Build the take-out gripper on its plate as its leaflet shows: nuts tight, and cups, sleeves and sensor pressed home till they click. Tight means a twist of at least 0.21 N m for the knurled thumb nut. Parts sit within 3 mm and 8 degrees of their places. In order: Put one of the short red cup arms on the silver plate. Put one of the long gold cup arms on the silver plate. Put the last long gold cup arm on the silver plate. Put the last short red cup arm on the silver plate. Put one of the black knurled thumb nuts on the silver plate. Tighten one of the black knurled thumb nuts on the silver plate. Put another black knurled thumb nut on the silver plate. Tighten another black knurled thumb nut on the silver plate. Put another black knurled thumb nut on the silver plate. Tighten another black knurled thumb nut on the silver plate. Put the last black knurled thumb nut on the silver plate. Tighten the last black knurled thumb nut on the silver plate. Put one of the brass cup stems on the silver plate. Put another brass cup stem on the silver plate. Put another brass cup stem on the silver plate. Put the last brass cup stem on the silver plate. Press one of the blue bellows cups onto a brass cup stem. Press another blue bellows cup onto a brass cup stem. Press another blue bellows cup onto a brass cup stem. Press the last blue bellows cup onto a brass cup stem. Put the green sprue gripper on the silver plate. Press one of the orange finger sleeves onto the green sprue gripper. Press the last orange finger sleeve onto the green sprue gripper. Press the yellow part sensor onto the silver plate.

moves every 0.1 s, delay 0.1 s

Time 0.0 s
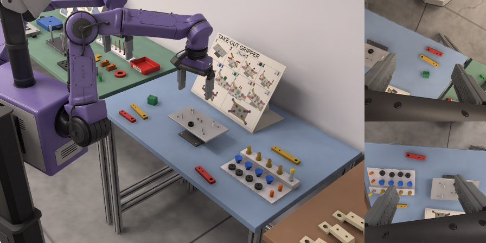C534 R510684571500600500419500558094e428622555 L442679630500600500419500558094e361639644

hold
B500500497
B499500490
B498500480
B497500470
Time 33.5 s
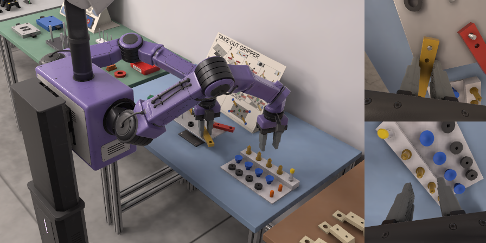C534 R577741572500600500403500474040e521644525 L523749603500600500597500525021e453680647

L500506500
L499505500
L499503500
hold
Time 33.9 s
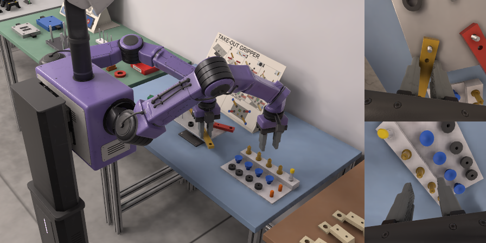C534 R577741572500600500403500474040e521644525 L523750603500600500597500525021e453682648

hold
L500501500500500500519
hold
hold
hold
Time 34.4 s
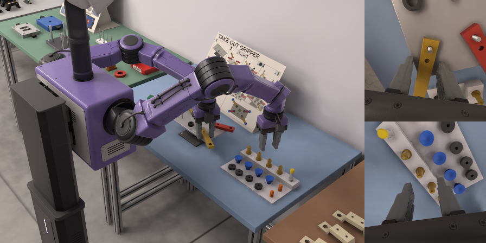C534 R577741572500600500403500474040e521644525 L523751603500600500597500525040e453682647

L500497500
L500490500
L495481504500499500500
L482474513500497500500
L467475523500495500500
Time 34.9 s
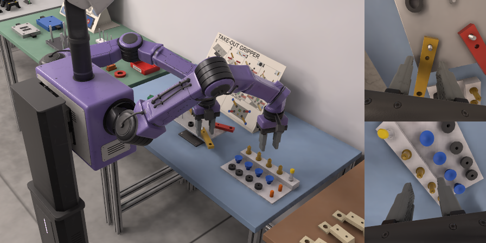C534 R577741572500600500403500474040e521644525 L521745604500600500596500527040e451678651

L453486533500493500500
L445499539500491501500
L441508541500490501500
L440510541500490501500
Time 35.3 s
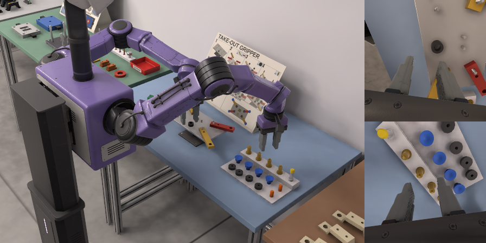C534 R577741572500600500403500474040e521644525 L502743618501600500593499537040e438674670

L440511541500491501500
L440511541500491501500
L440511541500490502500
L440511540500490502500
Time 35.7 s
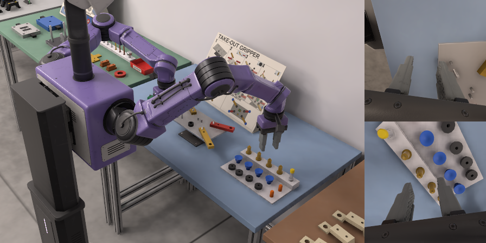C534 R577741572500600500403500474040e521644525 L481746634501600500588499547040e417675687

L440511541500490501500
L440511540500491501500
L440511541500491501500
L442514539500491502500
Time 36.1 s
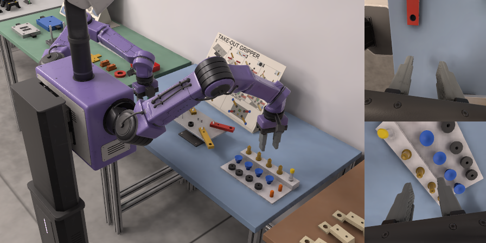C534 R577741572500600500403500474040e521644525 L459750650501600500582499558040e390677695

L447520536500491501500
L457524529500493501500
L474522517
L488516507
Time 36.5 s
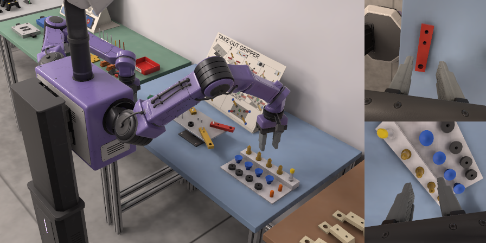C534 R577741572500600500403500474040e521644525 L443758661501600499576500565040e368683694

hold
L500503501501499501500
hold
hold
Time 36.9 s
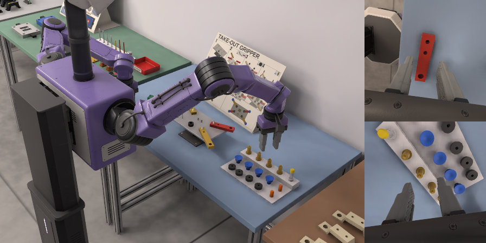C534 R577741572500600500403500474040e521644525 L443760662500600500576500565040e368683694

L499508498
L500516497
L500520497
L501517499
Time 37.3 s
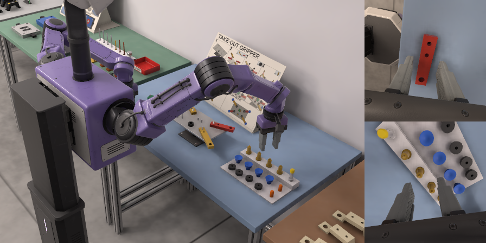C534 R577741572500600500403500474040e521644525 L443765661500600500575500566040e370685694

L500511500
hold
hold
hold
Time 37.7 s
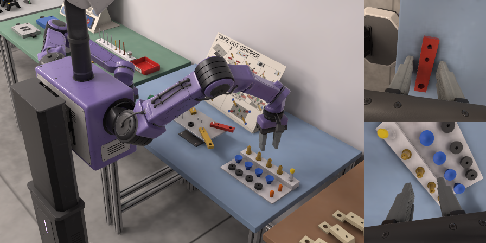C534 R577741572500600500403500474040e521644525 L443767661500600500576500566040e371686695

L500500500500500500460
hold
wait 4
L500499500
L500496500
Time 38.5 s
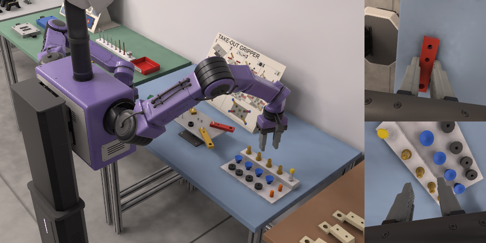C534 R577741572500600500403500474040e521644525 L443767661500600500576500566021e371686695

L500492499
L501489499500501500500
L503487498500505500500
L512481494500519500500
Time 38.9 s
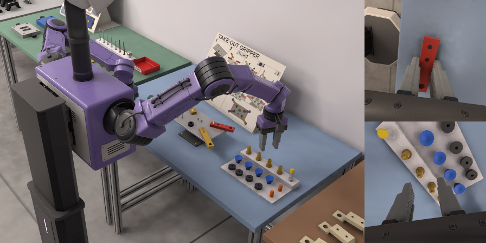C534 R577741572500600500403500474040e521644525 L443764661500600500577500564021e371684694

L522476489500534500500
L529475485500546500500
L532478483500550500500
L533481483500552500500
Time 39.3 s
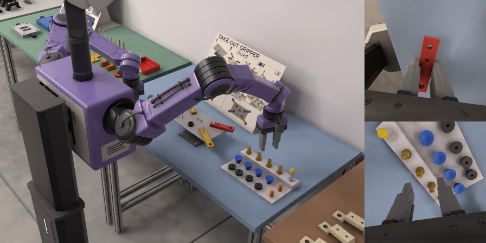C534 R577741572500600500403500474040e521644525 L453755656500600500599500517021e382677695

L533483483500552500500
L533484483499552500500
L532484483499552500500
L533484483499552499500
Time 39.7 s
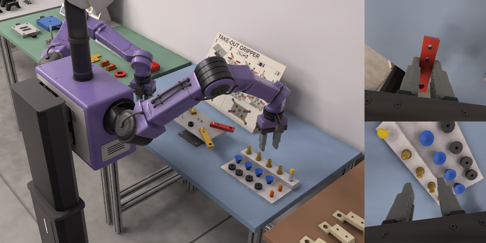C534 R577741572500600500403500474040e521644525 L465749649499600500588501452021e397671692

L533484483500552499500
L533484483500552499500
L532484483500553500500
L532485484500553500500
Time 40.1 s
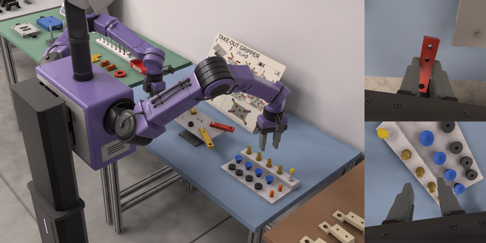C534 R577741572500600500403500474040e521644525 L477743642499600500538501407021e410666687

L532486484500552499500
L530490485499548499500
L527495486499543499500
L520503489500532500500
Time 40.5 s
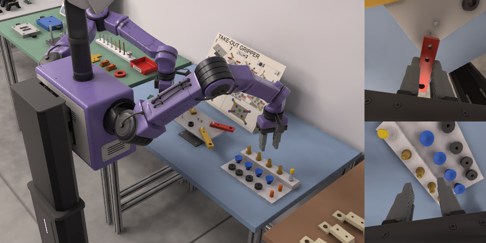C534 R577741572500600500403500474040e521644525 L488739636500600500476500403021e420664681

L513509493500521500500
L506509497500511500500
L502506500
L500503500
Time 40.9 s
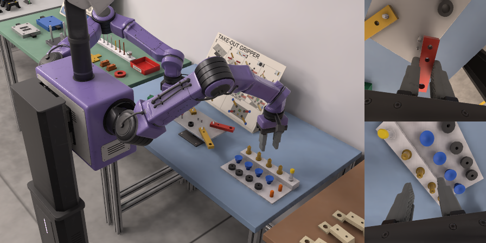C534 R577741572500600500403500474040e521644525 L492742634499600500457500410021e424665679

hold
hold
hold
L500500501
L501500504
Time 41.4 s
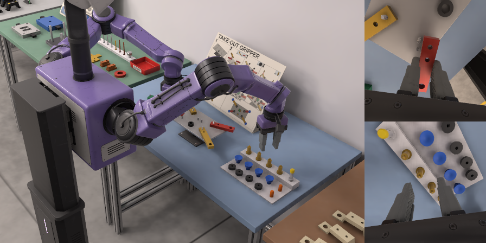C534 R577741572500600500403500474040e521644525 L492743634500600500457500410021e424665679

L502500506500499499500
L502501506
L502501506
L502501506
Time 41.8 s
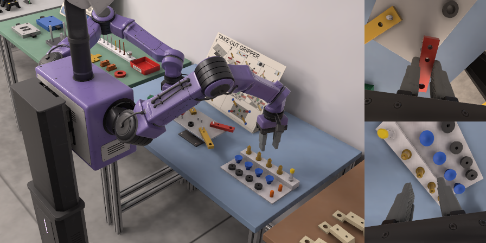C534 R577741572500600500403500474040e521644525 L492743636500600500458500409021e424666680

L502501506
L502502505
L501504503
L500506501499500499500
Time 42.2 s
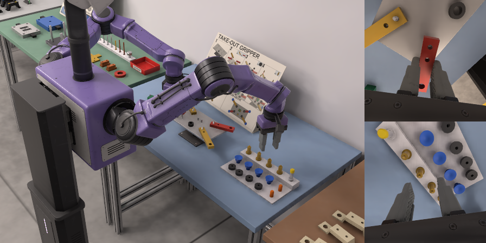C534 R577741572500600500403500474040e521644525 L493744638500600500458500409021e424666680

L499507499
L499506499
L500506500
L500506500
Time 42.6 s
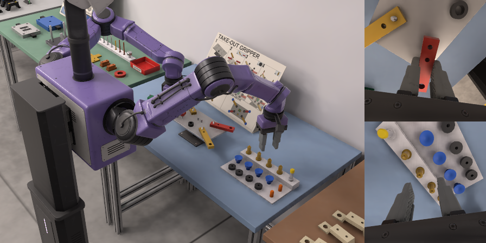C534 R577741572500600500403500474040e521644525 L493747638501600499458500409021e424668680

L500506500
L500506500
L500506500
L500507500
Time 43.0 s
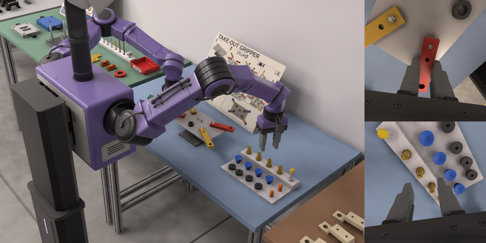C534 R577741572500600500403500474040e521644525 L493749638501600499458500409021e424669681

L500507500
hold
hold
R500500500500500500497 L499502500500500500519
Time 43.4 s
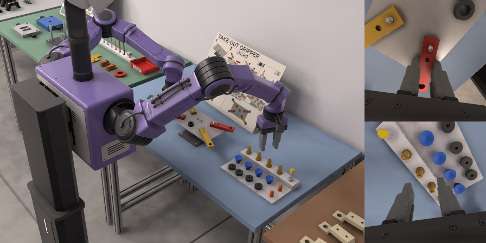C534 R577741572500600500403500474040e521644525 L493750638501600499458500409021e425670681

hold
L500501500
hold
L500499500
R498496497500495500500 L500493500
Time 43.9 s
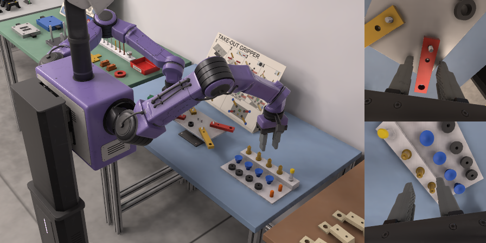C534 R577741572500600500403500474037e521644525 L493751638501600499458500409040e425670681

R497493492500488500500e499501484 L499485501
R493497481500474500500 L490477511
R489506470500459500500 L479472524
R486517462500449500500 L467475538
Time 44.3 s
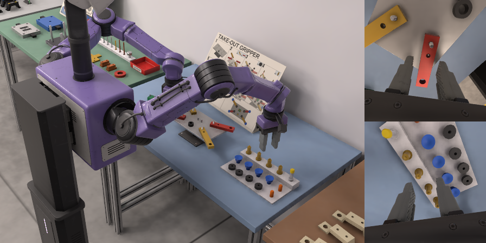C534 R576740568500600500411500454037e520646516 L491745641501600499458500409040e419666683

R484524460500444500500 L460482547501500501500
R484532461499444500500e500531449 L456489552
R486537463499447500500e500536453 L455491553
R490534474499462500500 L454492553
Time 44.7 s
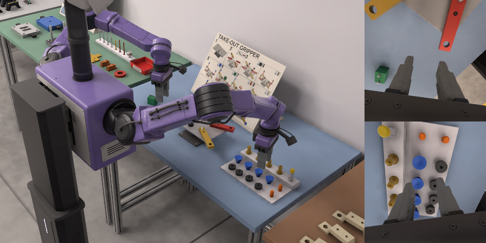C534 R570750553500600500463500407037e520656496 L477738658501600500458500409040e398664690

R494525486500480500500 L454493552
R498514496 L457500550
L461508546
L473513531
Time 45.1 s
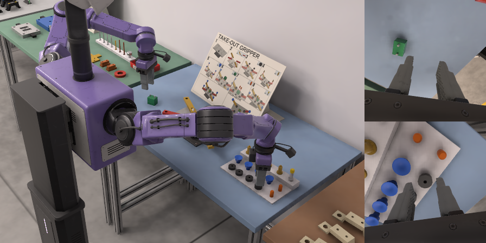C534 R567758548500600500488500401037e520661493 L462737677501600500458500409040e378667692

L486513515
R500500499 L496509504
L500504501
hold
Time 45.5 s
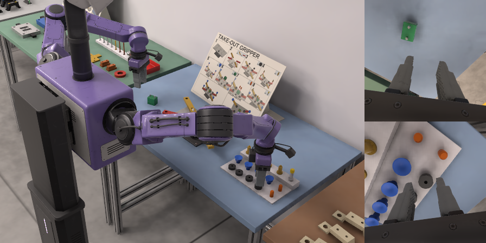C534 R568758548500600500488500401037e520661493 L457741683501600500458500409040e374669692

hold
hold
R499508500
R499516500
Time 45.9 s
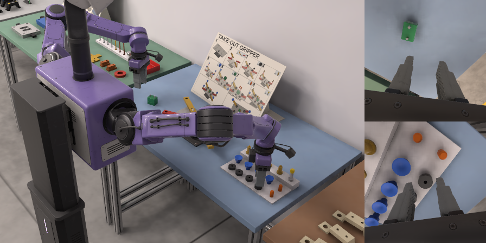C534 R567758548500600500488500401037e520661493 L457741683501600500458500409040e375669692

R499520500
R500517500
R500511501
hold
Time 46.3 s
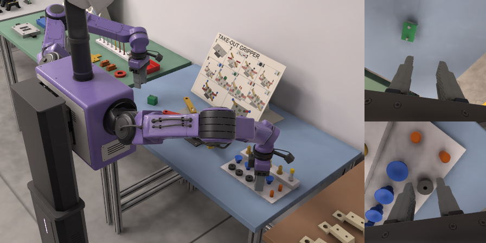C534 R567765548500600500488500401037e523664494 L457741683500600500458500409040e375669692

hold
hold
R500500500500500500463
hold
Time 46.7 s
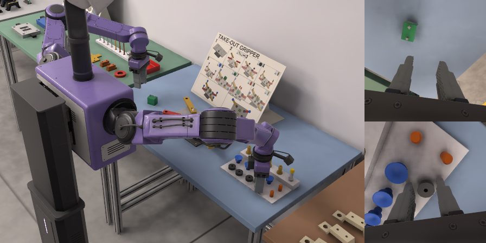C534 R567766548500600500488500401029e523664494 L457741683500600500458500409040e375669692

hold
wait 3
R500499500
R500496500
R499492500
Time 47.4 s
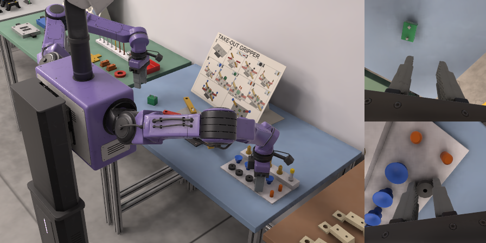C534 R567765548500600500488500401027e523664494 L457741683500600500458500409040e375669692

R499488500500499500500e496498496
R497485504500496500500e496497497
R488478520500485500500e498494502
R478471537500471500500
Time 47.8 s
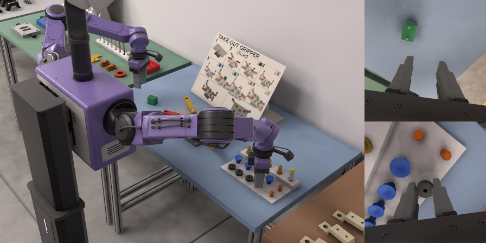C534 R566760551500600500495500400027e521662493 L457741683500600500458500409040e375669692

R469473552499459500500
R464479559499453500500
R462484563500450501500
R462485564501449501500
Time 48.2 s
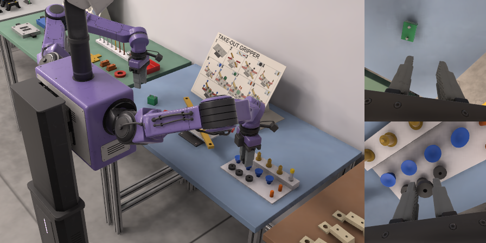C534 R554751572501600499550498413027e524657504 L457741683500600500458500409040e375669692

R462486564501449501500
R461486565501449501500e509497545
R461485565501449501500
R461485565501449501500
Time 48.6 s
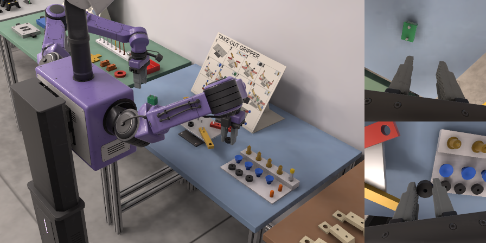C534 R540746596501600499593499462027e528655521 L457741683500600500458501409040e375669692

R462485565501450501500
R462486564501450501500
R464487560501453501500e500513548
R466488556501456501500e506530542
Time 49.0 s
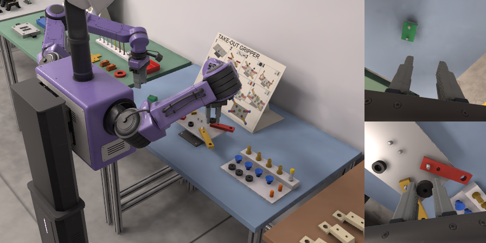C534 R527740620500600499597500525027e528656541 L457741683500600500458500409040e375669692

R468490552501459501500e514558537
R471494549501461500500e514583538
R476499544501465500500e504596541
R484508534501475500500e494588534 Le500502501
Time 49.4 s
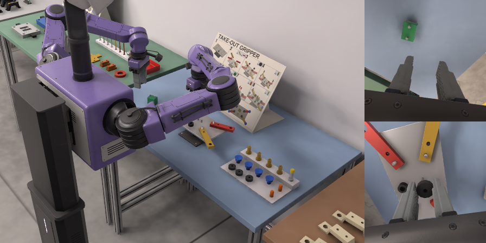C534 R516737638500600499571501570027e532682557 L457741683501600500458501409040e375669692

R490516521501484500500e489570522
R496515510e491543511
R499511503
hold
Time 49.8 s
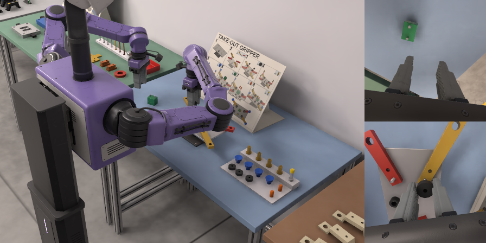C534 R513742644500600500561500579027e529701563 L457741683500600500458500409040e374670692

hold
hold
hold
R500502499
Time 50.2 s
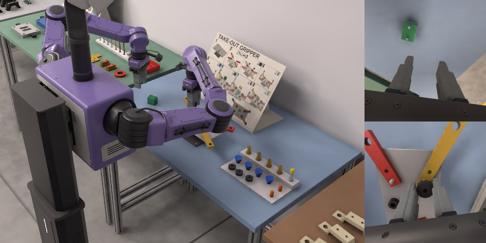C534 R513742644500600500561500579027e529701563 L457741683500600500458500409040e374670692

R500504498
R500506499
R500506499e499508499
R500506500e498509500
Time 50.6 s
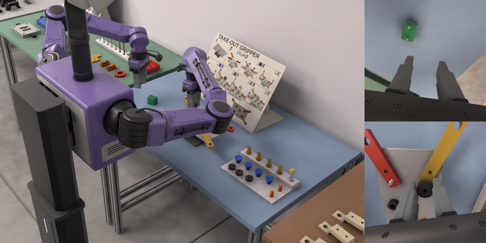C534 R513744644500600500561500579027e529703563 L457741683500600500458500409040e374670692

R500506500e498509500
R500506500e498508500
R500505500
R500503500
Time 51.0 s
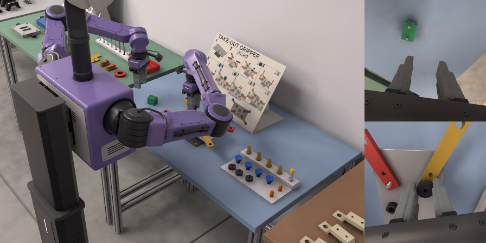C534 R513746644500600500561500579027e528706563 L457741683500600500458500409040e374670692

R500501500
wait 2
R500501500500511500500
R500501500500524500500
R500501500500541500500e503490498
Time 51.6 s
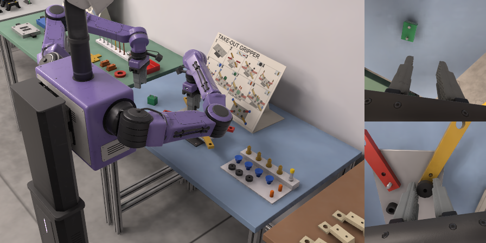C534 R513746644500600500567500574027e528704562 L457741683500600500458500409040e375670692

R500501500500553500500
R500501500500560500500e503486499
R500501500500562500500
R500501500500562500500e502486500
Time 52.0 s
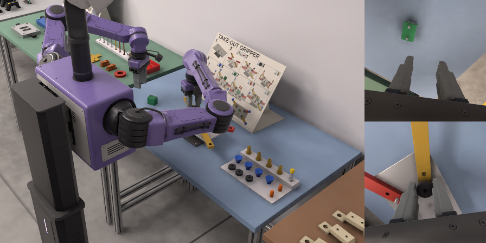C534 R513746644500600500599500516027e530699562 L457741683500600500458500409040e375669692

R500501500500563500500
R500501500500563500500e501485501
R500501500500563500500
R500501500500562500500e501484501
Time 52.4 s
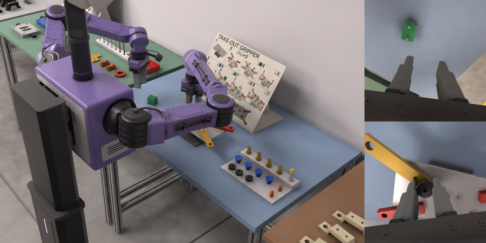C534 R513746644500600500579500439027e530693562 L457741683500600500458500409040e375669692

R500501500500562500500
R500501500500562500500e499484502
R500501500500563500500
R500501500500563500500e498485502
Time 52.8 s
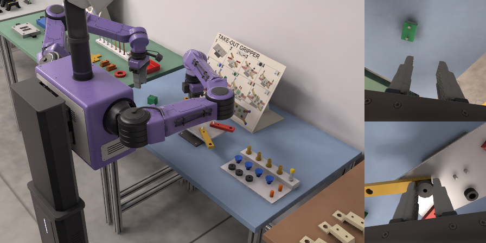C534 R513746644500600500511500401027e530686562 L457741683500600500458500409040e375669692

R500501500500562500500
R500501500500562500500
R500501500500562500500e496482502
R500501500500563500500
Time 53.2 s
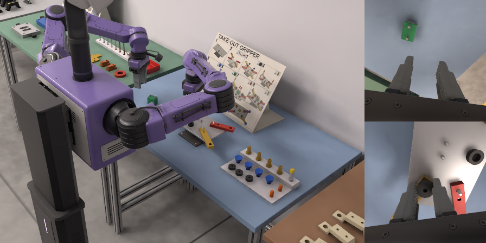C534 R513746644500600500435500424027e529679562 L457741683500600500458500409040e375670692

R500501500500563500500e495483502
R500501500500563500500
R500501500500562500500e494484503
R500501500500562500500
